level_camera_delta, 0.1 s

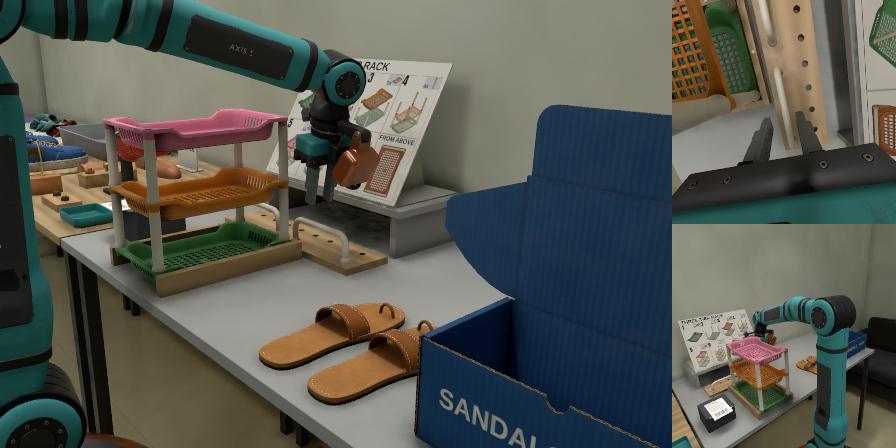R -28 290 1134, -12 98 16, 75 -1 67, 32. Base. Camera 1195, 0 29 96, 100 -1 0

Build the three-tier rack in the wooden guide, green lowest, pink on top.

R501510503499503501500 B500500500
